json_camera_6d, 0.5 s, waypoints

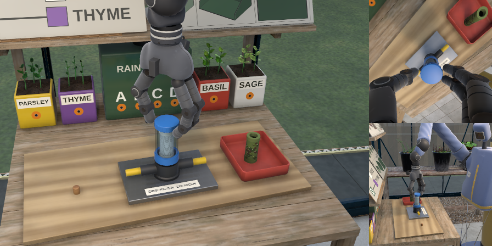R -39 -6 910, -3 85 53, 86 29 -42, 56, tips 0 -40 177, 15 38 178, -15 39 178. Camera 648, 3 -84 -54
{"arm": {"position": [-0.039, -0.006, 0.910], "rotation": [0.515, -0.443, 0.734, 0.857, 0.294, -0.424], "gripper": 0.056, "thumb": [0.000, -0.040, 0.177], "index": [0.015, 0.038, 0.178], "middle": [-0.015, 0.039, 0.178]}}

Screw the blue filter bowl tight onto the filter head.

{"arm": {"position": [-0.040, -0.006, 0.909], "rotation": [-0.483, -0.481, 0.732, 0.875, -0.234, 0.423], "gripper": 0.057, "thumb": [0.000, -0.040, 0.177], "index": [0.015, 0.039, 0.178], "middle": [-0.015, 0.039, 0.178]}}
